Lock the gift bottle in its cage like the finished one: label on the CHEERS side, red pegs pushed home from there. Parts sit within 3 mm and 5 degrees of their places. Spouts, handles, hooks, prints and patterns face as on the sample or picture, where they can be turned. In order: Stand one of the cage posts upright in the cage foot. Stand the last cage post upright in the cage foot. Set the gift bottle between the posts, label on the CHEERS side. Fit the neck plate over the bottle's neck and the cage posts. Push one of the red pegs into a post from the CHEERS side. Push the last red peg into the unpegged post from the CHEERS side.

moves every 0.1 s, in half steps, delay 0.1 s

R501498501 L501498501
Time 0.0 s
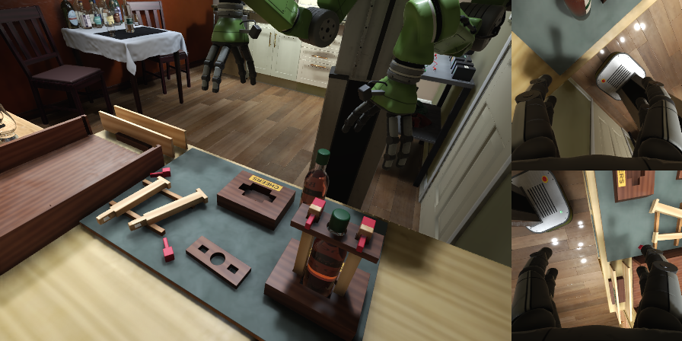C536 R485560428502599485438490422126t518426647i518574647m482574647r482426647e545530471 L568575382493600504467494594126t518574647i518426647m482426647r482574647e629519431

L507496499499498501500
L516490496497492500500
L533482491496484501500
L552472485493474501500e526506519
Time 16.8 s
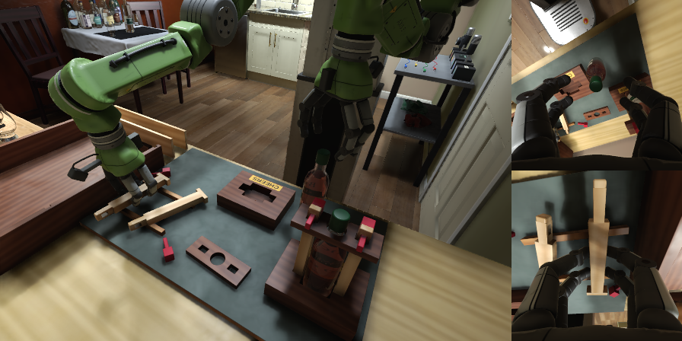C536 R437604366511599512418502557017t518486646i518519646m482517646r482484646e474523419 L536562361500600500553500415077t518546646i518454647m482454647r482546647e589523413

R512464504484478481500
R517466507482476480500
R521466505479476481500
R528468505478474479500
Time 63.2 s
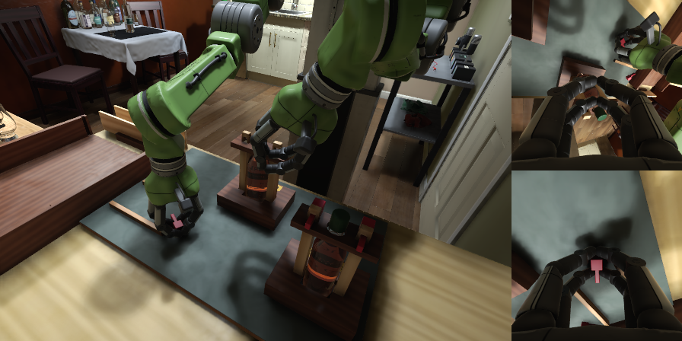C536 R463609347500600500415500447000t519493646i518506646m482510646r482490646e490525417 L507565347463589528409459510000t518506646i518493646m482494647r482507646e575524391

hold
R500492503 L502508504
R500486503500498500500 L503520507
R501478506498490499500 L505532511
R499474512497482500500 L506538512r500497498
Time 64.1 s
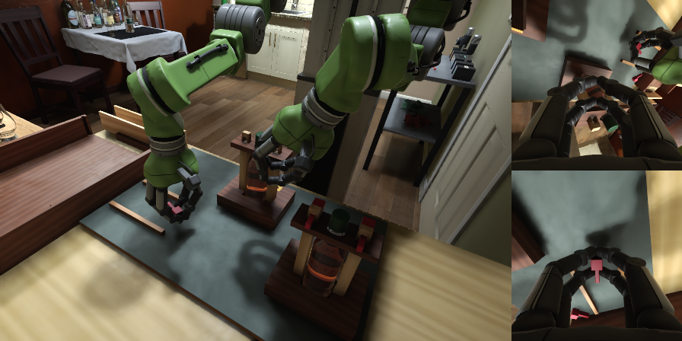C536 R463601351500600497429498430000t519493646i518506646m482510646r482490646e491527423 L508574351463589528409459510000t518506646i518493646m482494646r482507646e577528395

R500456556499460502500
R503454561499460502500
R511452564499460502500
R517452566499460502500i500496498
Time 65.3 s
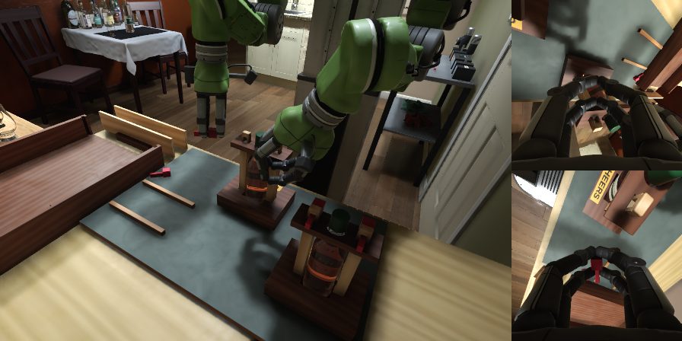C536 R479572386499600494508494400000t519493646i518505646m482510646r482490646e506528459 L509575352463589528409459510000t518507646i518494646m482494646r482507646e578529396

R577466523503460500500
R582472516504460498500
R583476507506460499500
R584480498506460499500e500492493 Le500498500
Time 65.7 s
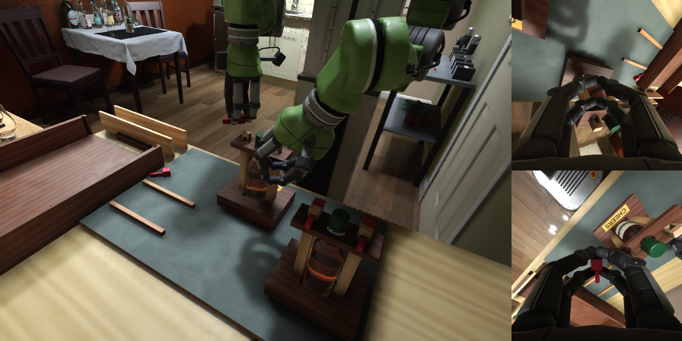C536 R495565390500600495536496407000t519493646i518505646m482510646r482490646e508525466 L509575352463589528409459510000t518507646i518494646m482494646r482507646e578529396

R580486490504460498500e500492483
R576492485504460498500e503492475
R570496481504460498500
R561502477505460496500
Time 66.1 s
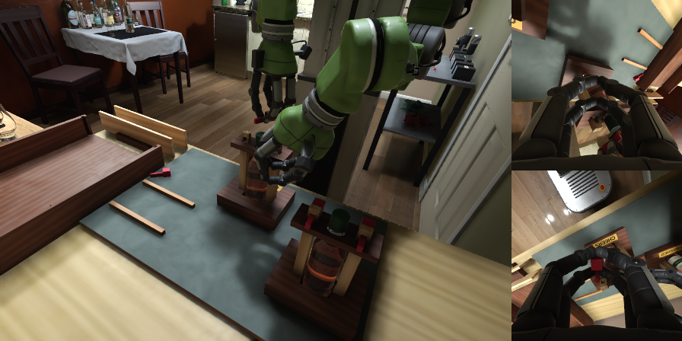C536 R509563388501600498558498418000t519493646i518505646m482510646r482490646e508523463 L509575352463589528409459510000t518507646i518494646m482494646r482507646e578528396

R547506472505460496500
R535510468505460496500
R517514468504466498500
R505516472502474497500e503496468
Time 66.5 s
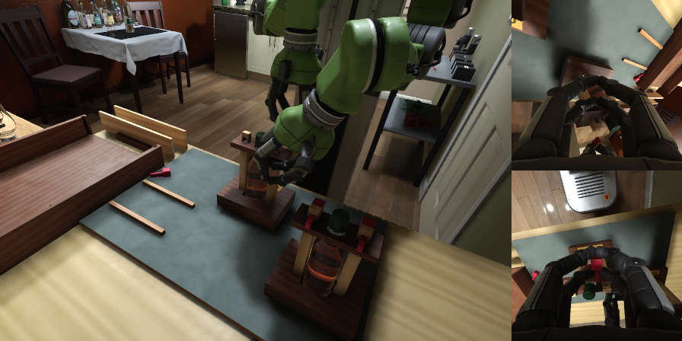C536 R520564382502600503581500441000t519493646i518505646m482510646r482490646e510522455 L509575352463589528409459510000t518507646i518494646m482494646r482507646e578528396

R498514482502484497500e501494481 Le500504497
R494508491e500496490
R497504498e500502497
Re500500500
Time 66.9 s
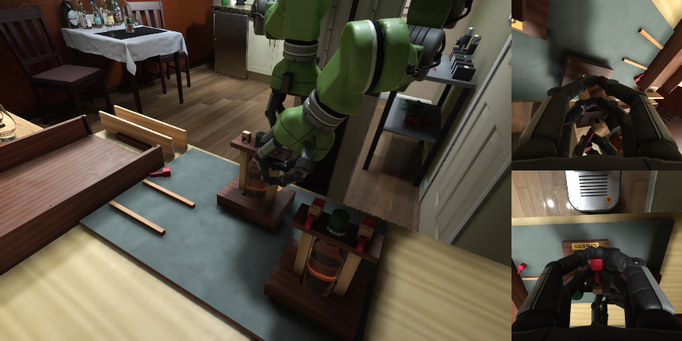C536 R520567378503600505586500449000t519493646i518505646m482510646r482490646e510522450 L509575352463589528409459510000t518507646i518494646m482494646r482507646e578528396

hold
hold
R499502502
R497504498498498499500
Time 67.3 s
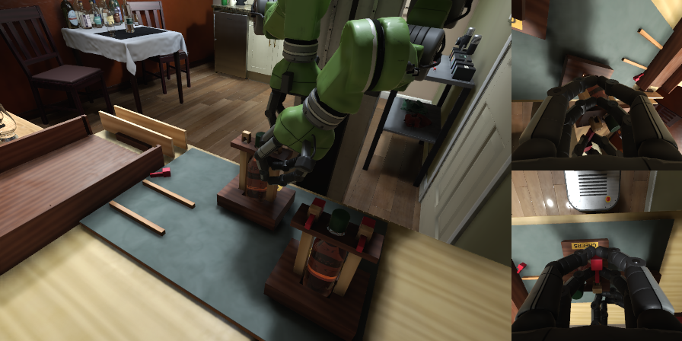C536 R520567378503600505586500449000t519493646i518505646m482510646r482490646e510522450 L509575352463589528409459510000t518507646i518494646m482494646r482507646e578528396

R495504494 L502500504
R493504493500500497500
R494504491 L503498507t500497499
R492502490498500499500 L503498507
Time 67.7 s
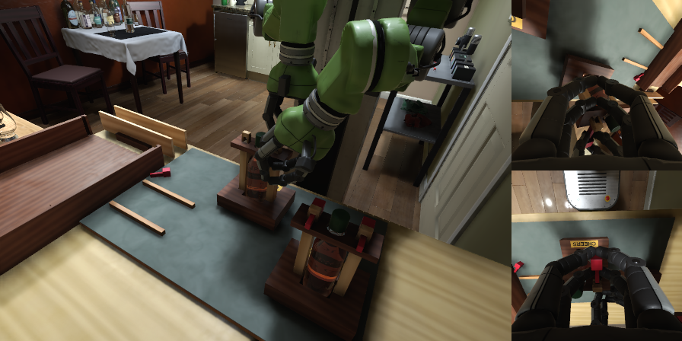C536 R518568376505600505586498450000t519493646i518505646m482510646r482490646e510522449 L509575352463589528409459510000t518507646i518494646m482494646r482507646e578528396

R494500488 L503498507
R494498488 L504500505
R494498491
R495498494 L502500504
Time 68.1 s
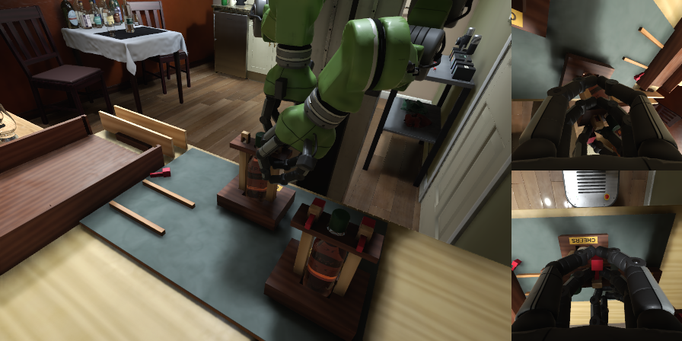C536 R517569374505600504586498450000t519493646i518505646m482510646r482490646e510523447 L510575353463589528409459510000t518506646i518494646m482494646r482507646e578529397

Rt500511495i500485492m500483492r500517492
Rt500519489i500473483m500471483r500530483
Rt500524486i500467478m500465478r500535478
Ri500468478r500534478 Lt500498499
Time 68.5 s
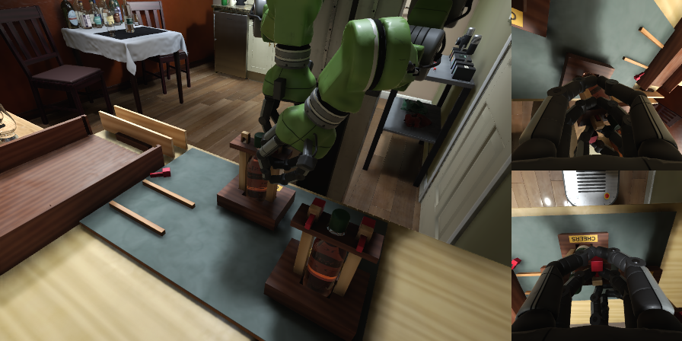C536 R517569373505600504586498450000t519494645i518504645m482509646r482491646e510523446 L510575353463589528409459510000t518506646i518494646m482494646r482507646e579529397

Rt500522487i500469479m500467479
Rt500515492i500477486m500475486r500525486
Rt500501498i500495497m500492496r500508496 L499498502
R500490503t500492501i500509501m500505500r500495500 L497498500
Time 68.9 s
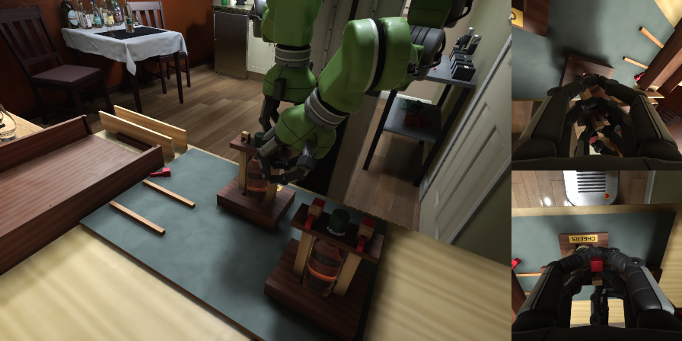C536 R517569373505600504586498450000t519494645i518504645m482509646r482491646e510523446 L510575353463589528409459510000t518507646i518494646m482494646r482507646e579529397

R500480503t500491502i500511502m500507501r500493501
R504472508496500502500i500510502m500507501r500493501 L499498502
R511476520491500506500m500504501r500494501 L499498502500500500500
R520486534484500513500r500497500
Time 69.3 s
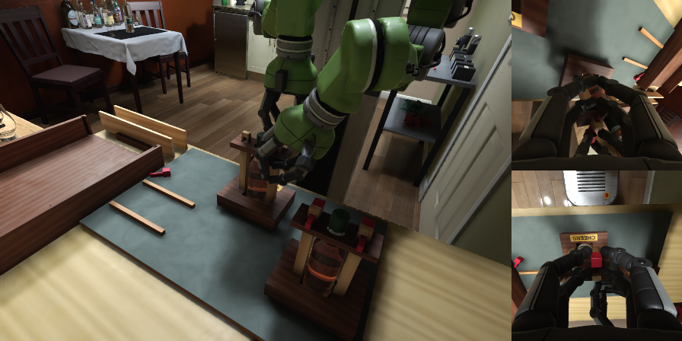C536 R517565373504600502586498450012t519486647i518514647m482515646r482485647e510521446 L509575353463589528409459510000t518507646i518494646m482494646r482507646e578528396

R527498546477500515500m500499500r500501500
R523502543477500515500
R517502534482500512500
R509502519
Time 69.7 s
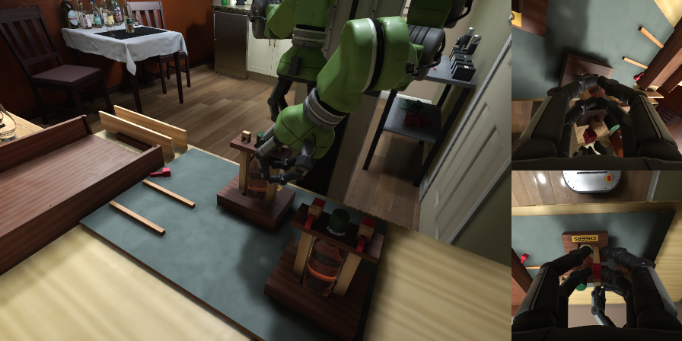C536 R521564381493599487587499450014t519485647i518515647m482515646r482485647e510525459 L509575353463589528409459510000t518507646i518494646m482494646r482507646e578528396

hold
R500500500500500500500
hold
hold
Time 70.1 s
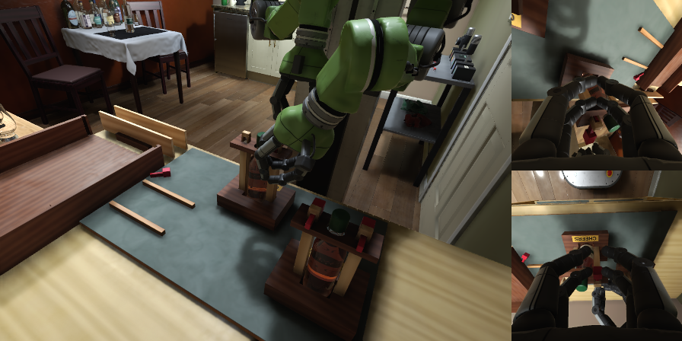C536 R522564382492598485587499450014t519485647i518515647m482515646r482485647e509527463 L509575352463589528409459510000t518507646i518494646m482494646r482507646e578528396

hold
hold
R500500503
R500502503
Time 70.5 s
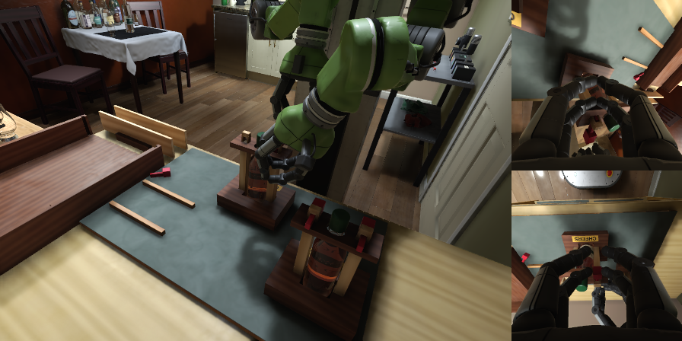C536 R522564382492598485587499450014t519485647i518515647m482515646r482485647e509527463 L509575353463589528409459510000t518507646i518494646m482494646r482507646e578528396

hold
hold
hold
Rt500506499i500495500m500495500r500505500
R502500501
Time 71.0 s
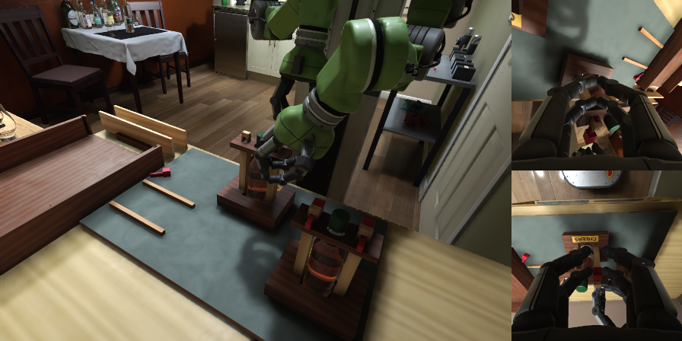C536 R522565382492598485587499450014t519485647i518515647m482515646r482485647e509527463 L509575353463589528409459510000t518507646i518494646m482494646r482507646e578528396

R502506501t500506500i500494500m500495500r500505500
R500510500t500505500i500494500m500495500r500506500 L502500501
R500512497t500504500i500494500m500495500r500505500
R497512493500500503500t500504500i500495500m500495500r500506500
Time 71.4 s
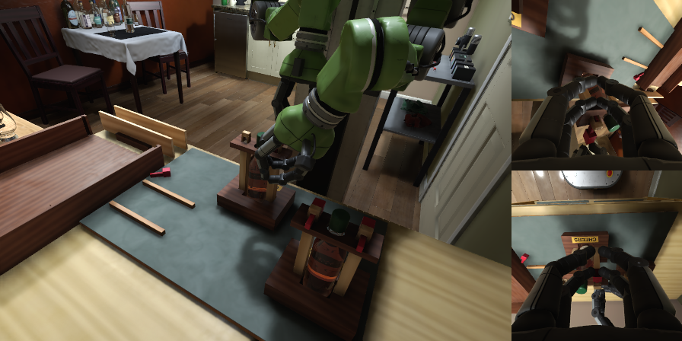C536 R522566382492598485587499450001t519492647i518509647m482510647r482490647e509527463 L509575353463589528409459510000t518507646i518494646m482494646r482507646e578528396

R494510491t499503499i500495498m500496498r500505498 L502498504
R492504487t499512494i500483491m500484492r500517491 L504498505
R490504486t500507497i500490496m500491496r500509496
R490504483498500499500t500504498i500494497m500495498r500506498
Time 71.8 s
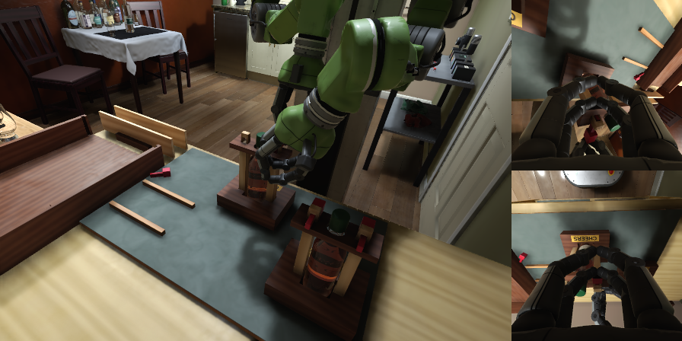C536 R521568380491599485587501450000t518494647i518506647m482506646r482494647e510528462 L509575353463589528409459510000t518507646i518494646m482494646r482507646e578528396

R488504482r500505498
R489502485r500505498
R491502489m500496498
R496502492
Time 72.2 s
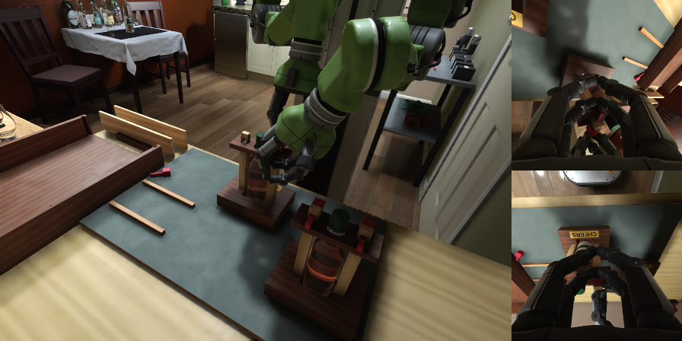C536 R519569377492599485587500450000t518494646i518506647m482506646r482494647e510529459 L510575353463589528409459510000t518507646i518494646m482494646r482507646e578528396

R500500497t500503499i500494498r500504498
R502498501i500495498
R504498508 L497500500
R508496516t500503498 L496500495
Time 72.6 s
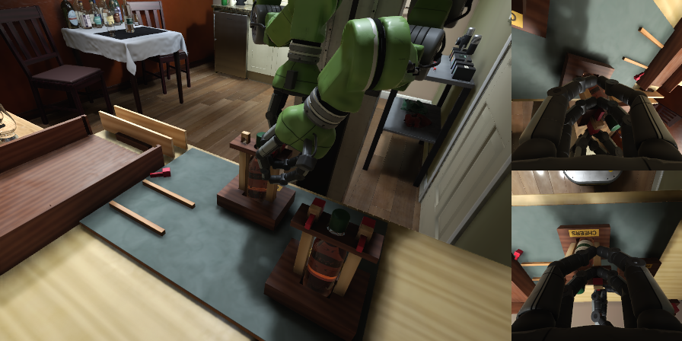C536 R518569376492599485587500450000t518494647i518506647m482506646r482494647e510529459 L510575353463589528409459510000t518507646i518494646m482494646r482507646e578528396

R511496520 L496498492m500503499
R509498519m500497498 L496498492
R506498512
Rr500504498
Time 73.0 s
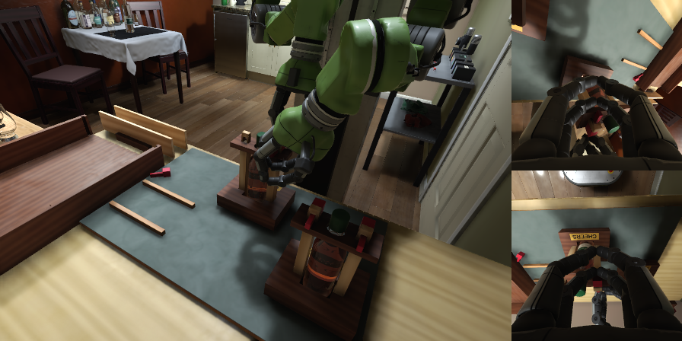C536 R520569379491598485587500450000t518494646i518506647m482507646r482494647e510529461 L509575351463589528409459510000t518507646i518494646m482494646r482507646e577528395

hold
hold
Lt500497499
Ri500496498
Rt500503499
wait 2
R499496504500502500500t500500499i500499499m500499499r500501499
R498494510501506498500t500489500i500510500m500509501r500490500
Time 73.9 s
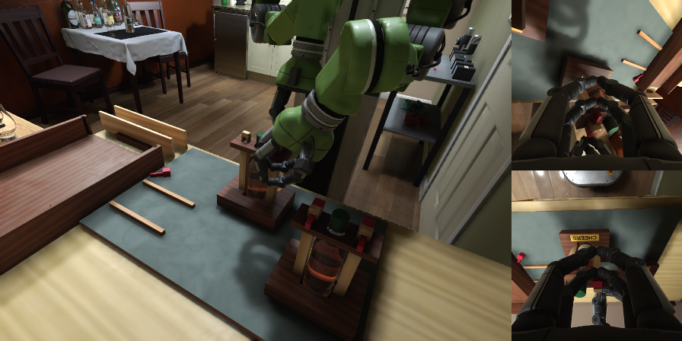C536 R520569380491598485587500450000t518494646i518507647m482507646r482494646e510529462 L508575351463589528409459510000t518506646i518494646m482494646r482507646e577528395

R483490520504514498500t500480500i500522501m500521501r500478501
R466490530504522498500t500476501i500524501m500523501r500475501 Lt500498499
R444490539505528496500t500484500i500518500r500482500
R423494546505530496500
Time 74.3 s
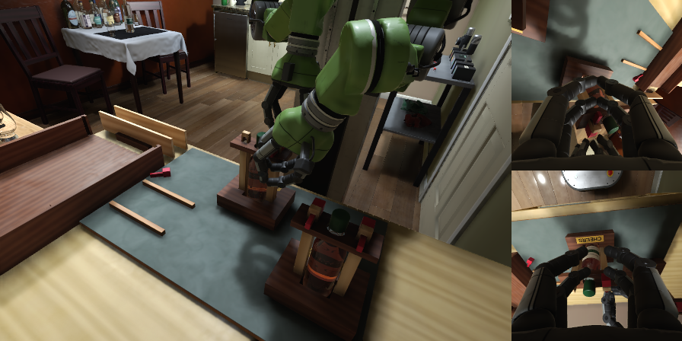C536 R517567383491599487582500442031t518476647i518523647m482523647r482478647e509527464 L508575351463589528409459510000t518506646i518494646m482494646r482507646e577528395

R408496548505530496500i500503500m500503500
R403500544507528497500r500499500e504498522
R399506539507528497500t500501500i500499500e507502507
R397514532507528497500e505506496
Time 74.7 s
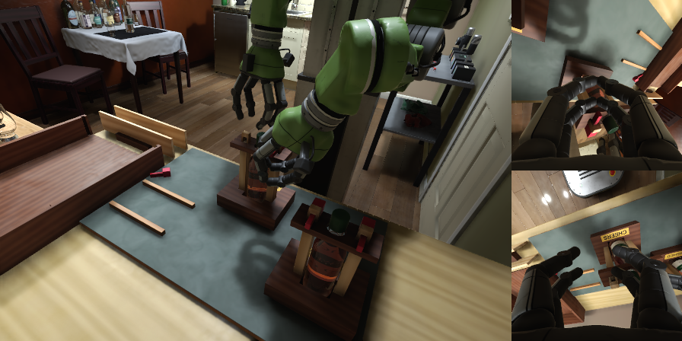C536 R499567392493599493568499426047t518469646i518532647m482531647r482469646e509525471 L508575351463589528409459510000t518507646i518494646m482494646r482507646e577528395

R396520527507528500500m500499500r500501500e502508484
R396528520507528500500e494512471 Le500500500
R400536510507528500500
R401544501507530500500
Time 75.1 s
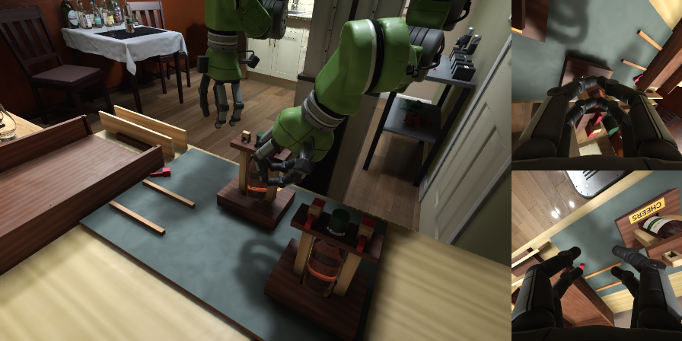C536 R477571398494600499552502414045t518470646i518531647m482530647r482469646e509527468 L508575351463589528409459510000t518507646i518494646m482494646r482507646e577529395

R408552492509532501500
R418560481509532501500
R432566474509534501500
R447566475509534501500 Lr500496499
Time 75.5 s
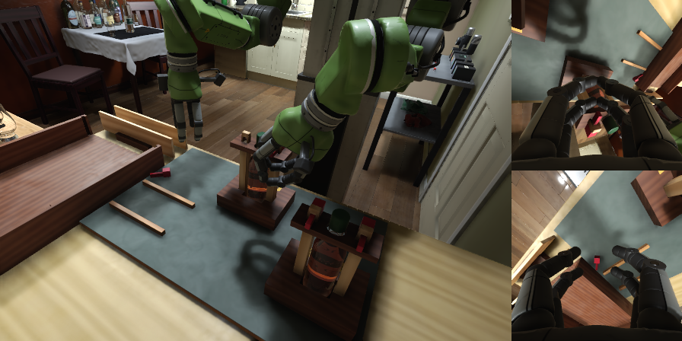C536 R459582397496600506531507405045t518470646i518531647m482530647r482470646e502530457 L508575351463589528409459510000t518507646i518494646m482494646r482507646e577528395

R465560480509530501500 Lm500504499
R480550486506524502500
R492536494503516502500 Li500503498
R500522500 Lm500504498
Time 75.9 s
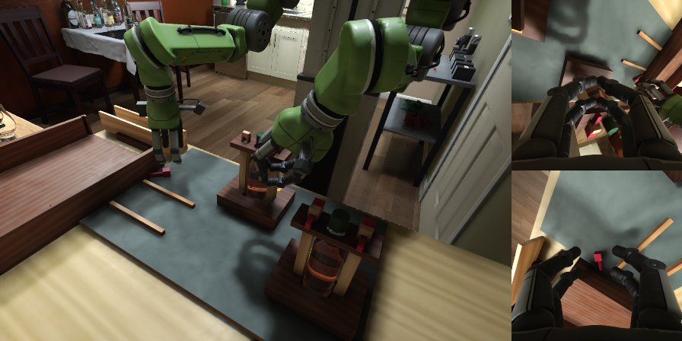C536 R450594393499599513510513401045t518470646i518531647m482530647r482470646e495531448 L508575351463589528409460510000t518507646i518494646m482494646r482507646e577528395

R502510501 Lr500496498
R502502501
R502498501500500500500
hold
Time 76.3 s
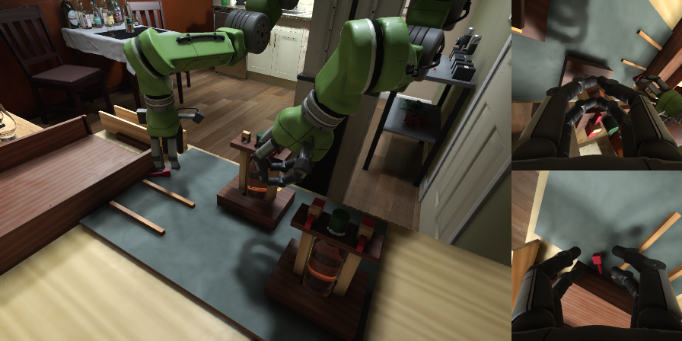C536 R450597393499599514507514401045t518470646i518531647m482530647r482470646e495532447 L508575351463589528409459510000t518506646i518493646m482494646r482507646e577528395

hold
R500508503t500502500i500497500m500497500r500502500
R499516504t500505500i500494500m500495500r500505500
R501528506m500495500
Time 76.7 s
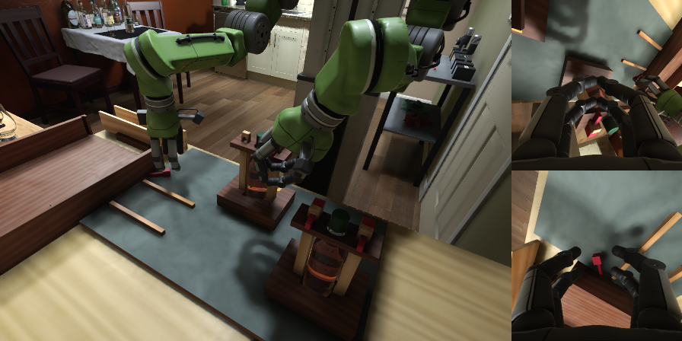C536 R450599393499599514507514401043t518471646i518530647m482529647r482470646e495532447 L508575351463589528409459510000t518506646i518493646m482494646r482507646e577528395

R501536506t500505500i500494500m500495500r500505500
R501538506t500504500i500494500m500495500r500505500
R499532504t500504500i500494500m500495500 Lr500497499
R499522504t500504500i500494500m500495500r500504500
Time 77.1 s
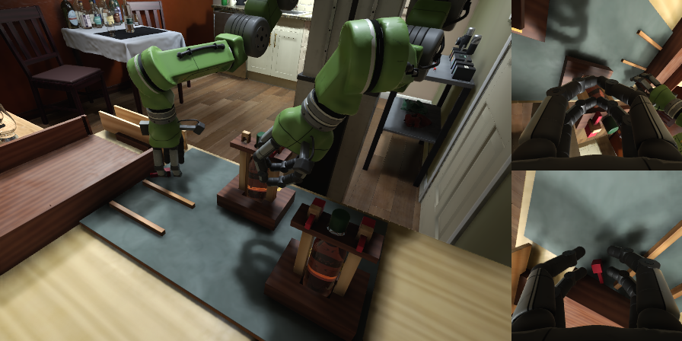C536 R449606394499599514507514401030t518477646i518522647m482523647r482476646e495534447 L508575351463589528409459510000t518506646i518493646m482494646r482507646e577528395

R502514504t500504500i500494500m500495500r500504500
Rt500504500i500494500m500495500r500504500
Rt500504500i500494500m500495500r500504500
Rt500504500i500494500m500495500r500504500
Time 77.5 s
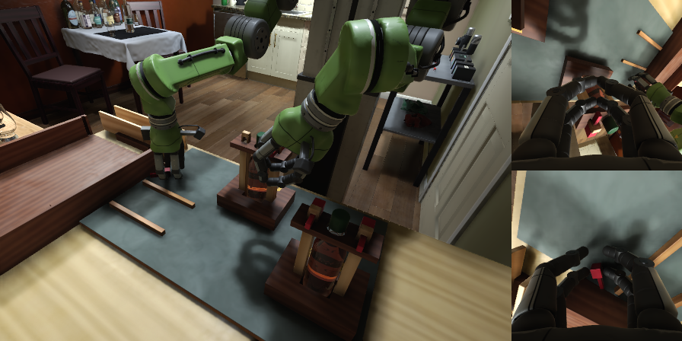C536 R449608394499599514507514401018t518482646i518516647m482517647r482481646e495535448 L508575351463589528409459510000t518506646i518493646m482494646r482507646e577528395

Rt500504500i500494500m500495500r500504500 Li500504499m500503499
Rt500504500i500494500m500495500r500505500
Rt500504500i500494499m500500499r500499500
Rt500504500i500494499m500500499 Lm500503498r500497498
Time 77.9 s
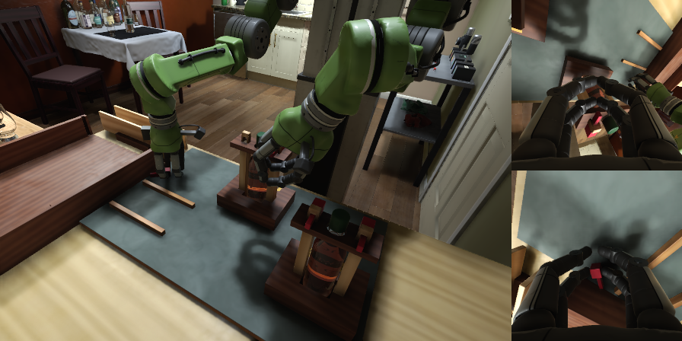C536 R450608394499599514507514401007t518486646i518509647m482514647r482483647e495535448 L508575351463589528409459510000t518506646i518493646m482494646r482507646e577528395

R500500503t500504500r500499499
Rt500504500
R502496501t500504500i500499500
R506492499t500505500
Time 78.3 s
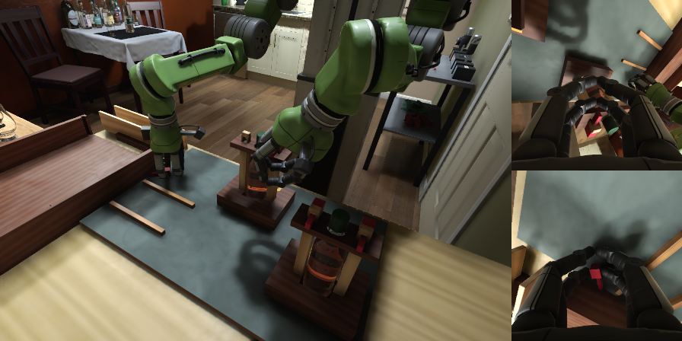C536 R449609394499599514507514401000t518491647i518505646m482515647r482482646e495535448 L508575351463589528409459510000t518506646i518493646m482494645r482507645e577528395

R511488498500502500500t500503500
R518484498498504499500t500503498i500494497m500495498r500505498
R529484501497506500500i500494497r500505499
R541488507497508500500t500503498i500493497m500494498r500506499
